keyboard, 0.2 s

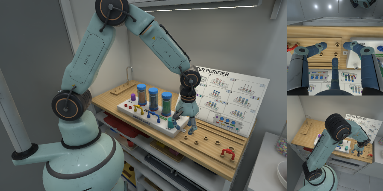R 166 483 563, 2 100 2, -32 -1 95, 48, tips 0 -32 147, 27 16 147, -28 16 147. Base. Camera 591, -3 48 88, 100 5 0

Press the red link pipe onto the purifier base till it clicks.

> d43 f3 s31 j1 x1
